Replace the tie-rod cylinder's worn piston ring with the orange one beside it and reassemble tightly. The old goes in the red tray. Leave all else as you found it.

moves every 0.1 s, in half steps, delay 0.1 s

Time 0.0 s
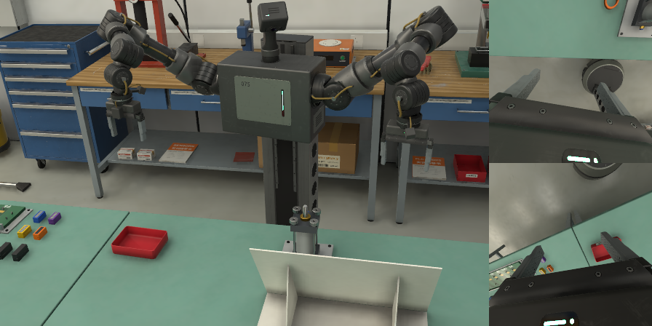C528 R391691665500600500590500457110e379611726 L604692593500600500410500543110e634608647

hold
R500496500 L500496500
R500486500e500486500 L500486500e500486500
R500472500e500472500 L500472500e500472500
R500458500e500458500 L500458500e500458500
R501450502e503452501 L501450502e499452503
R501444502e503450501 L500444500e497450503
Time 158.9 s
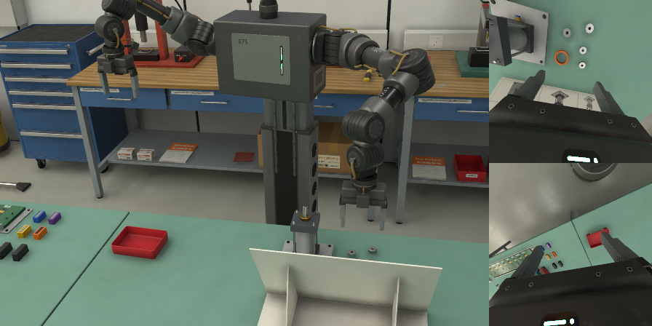C528 R391652665500600500590500457110e379573726 L565715556500600499597500477092e605622597

L399452549e447468488
L392466552e438468487
L399486549e432472488
L412510544e434492487
L432536533e443514487
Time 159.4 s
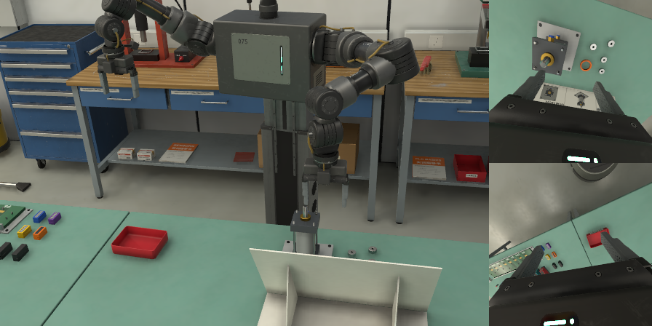C528 R391652665500600500590500457110e379573726 L541704568500600500597500477092e592613594

L455562521
L475576513
L490576507e488556492
L496560502e498548494
L500542500
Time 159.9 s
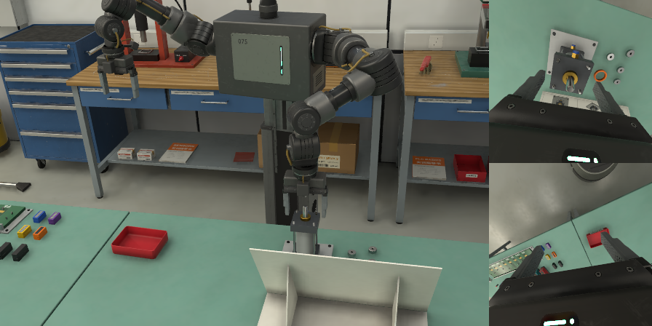C528 R391652665500600500590500457110e379573726 L531718573501600500597500477092e581621591

L500524500
L500514500
hold
hold
hold
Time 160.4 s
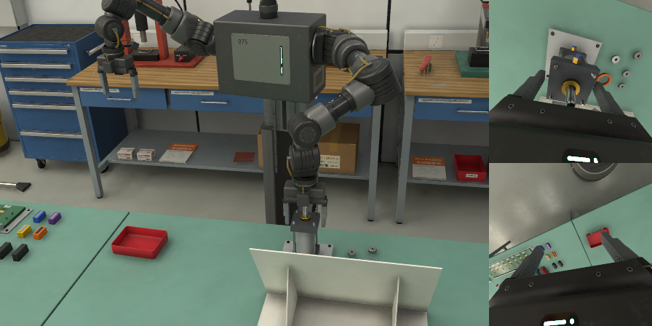C528 R391652665500600500590500457110e379573726 L531724573500600500597500476092e581626591

L500500500500500500460
L500500500500500500460
L501500502500500500460
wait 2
L500498500500500500460
L500500500500500500460
L500500500500500500490
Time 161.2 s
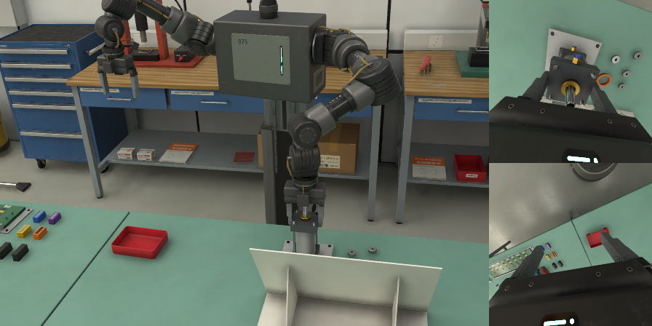C528 R391652665500600500590500457110e379573726 L531724573500600500597500476074e581626591

L500500500500500500490
L500500500500500500490
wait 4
L500484500
L500466500
L499444498
L500430500
L500422500
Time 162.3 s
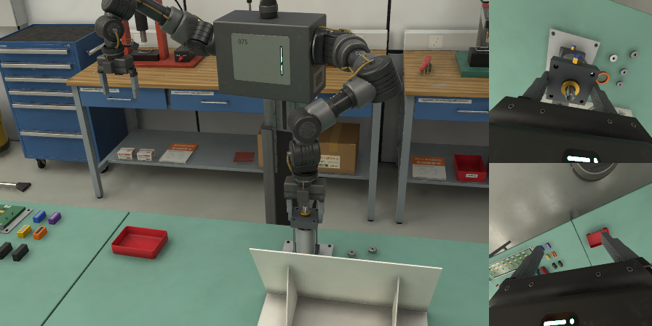C528 R391652665500600500590500457110e379573726 L531720573500600500597500477074e582623591

L501422502
L504432500e512454508
L514446498500500500500e515456509
L538472492e533472510
L562500487e552494510
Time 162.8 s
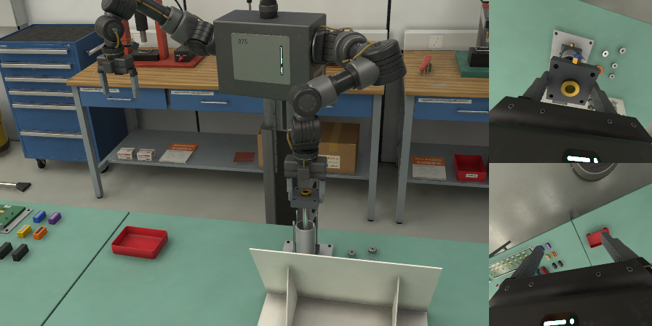C528 R391652665500600500590500457110e379573726 L532703573500600500597500476074e585613593

L586530483e566516511
L596546481e568524512
L604556480
L602554478
L602554480
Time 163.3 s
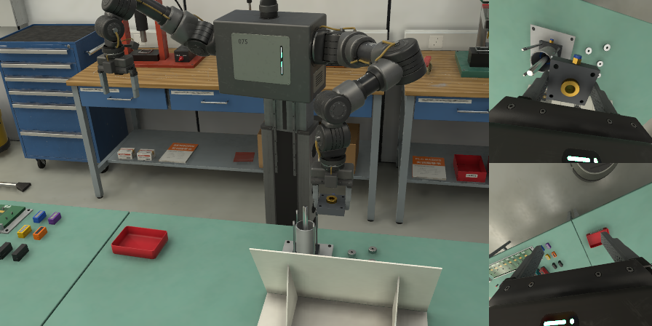C528 R391652665500600500590500457110e379573726 L551710568500600500597500476074e600615596

L601554481
L602554480
L602554478
L602556480
L600556479e544546521
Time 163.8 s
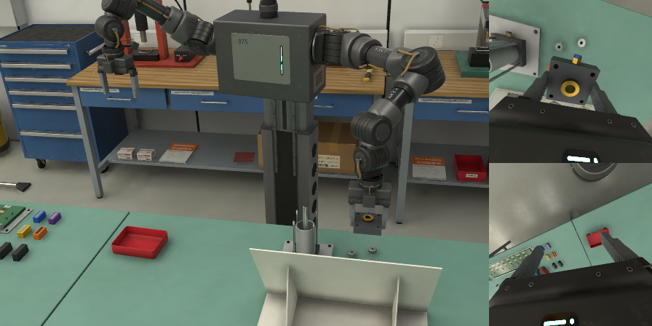C528 R391652665500600500590500457110e379573726 L576724563500600500597500476074e614624600

L601556481
L598560480
L590568481
L576576485
L552580489
